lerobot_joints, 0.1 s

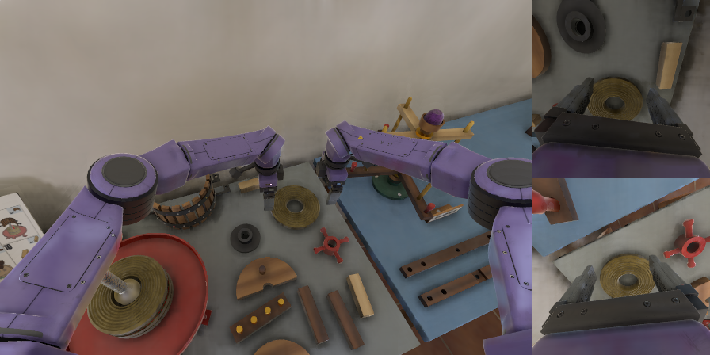R joints 88 28 65 68 77 77 100, 599 -191 104, 1 0 -100, -99 -11 -1, 94. L joints 86 1 66 53 79 80 124, 578 -1 104, 0 0 -100, 99 11 0, 94. Torso joints 801. Base. Head 0 52. Camera 126 0 760, 62 0 -79, 0 -100 0
{"right_j1.pos": 88.3, "right_j2.pos": 28.0, "right_j3.pos": 65.1, "right_j4.pos": 67.8, "right_j5.pos": 77.0, "right_j6.pos": 77.0, "right_j7.pos": 100.1, "right_grip.pos": 100, "left_j1.pos": 85.7, "left_j2.pos": 1.0, "left_j3.pos": 65.9, "left_j4.pos": 53.3, "left_j5.pos": 78.6, "left_j6.pos": 80.4, "left_j7.pos": 124.4, "left_grip.pos": 100, "t1.pos": 800.5, "forward.pos": 0.0, "left.pos": 0.0, "turn_left.pos": 0.0, "pan.pos": 0.1, "tilt.pos": 51.9}

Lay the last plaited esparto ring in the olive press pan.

{"right_j1.pos": 87.2, "right_j2.pos": 27.5, "right_j3.pos": 65.1, "right_j4.pos": 66.9, "right_j5.pos": 77.0, "right_j6.pos": 76.1, "right_j7.pos": 100.3, "right_grip.pos": 100, "left_j1.pos": 84.6, "left_j2.pos": 0.2, "left_j3.pos": 65.8, "left_j4.pos": 51.7, "left_j5.pos": 78.6, "left_j6.pos": 79.8, "left_j7.pos": 124.1, "left_grip.pos": 100, "t1.pos": 800.4, "forward.pos": 0.0, "left.pos": 0.0, "turn_left.pos": 0.0, "pan.pos": 0.1, "tilt.pos": 51.8}
